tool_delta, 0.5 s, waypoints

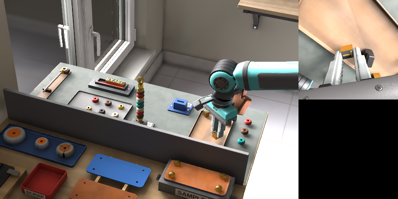R 255 1082 1255, 0 100 0, -55 0 84, 19. Base. Camera 1127, 2 60 80, 100 -3 0

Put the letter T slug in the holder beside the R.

R513603434499500448493 B500500500
